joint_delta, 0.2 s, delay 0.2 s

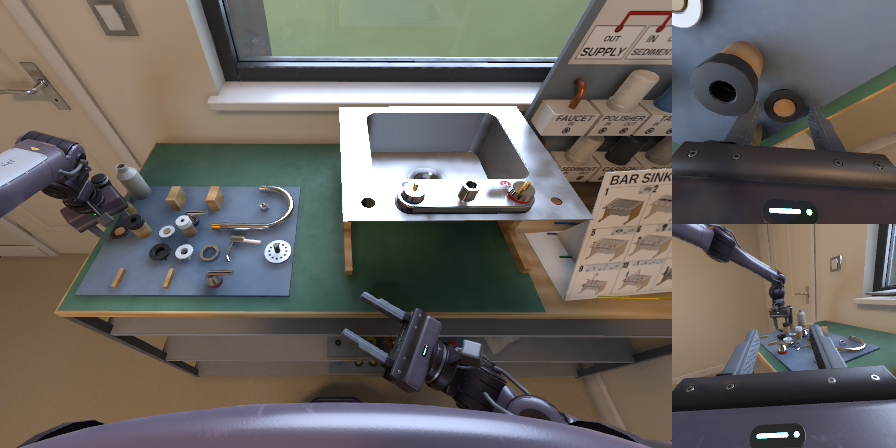R joints -30 62 -38 130 10 34 21, 287 -36 184, 46 86 19, 88 -47 0, 57. L joints 84 45 -123 34 -55 20 -44, 576 579 28, 12 13 -98, -72 70 0, 56. Torso joints 763. Base. Head 0 53. Camera 129 1 646, 60 0 -80, 0 -100 0

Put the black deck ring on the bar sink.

L497498499495502503500460 B500500500
